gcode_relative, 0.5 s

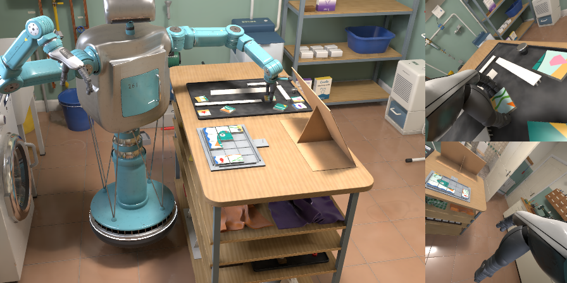R 360 -401 362, 0 0 -100, 92 38 0, 96, tips 15 -12 123, 21 106 124, 4 106 125. L 384 604 19, 0 0 -100, 76 -65 0, 52, tips 15 -12 125, 24 -79 125, 7 -79 125. Base. Camera 1771 -1066 1050, -63 58 -52, 67 74 2

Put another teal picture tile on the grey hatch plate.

T2 G91 G1 X0.1 Y-0.9 Z10.8 A0.0 B0.0 C0.0 S35.6
T2 M100 (thumb) 0.4 -11.3 -1.0
T2 M100 (index) -0.5 6.8 -0.3
T2 M100 (middle) -0.6 6.2 -1.2
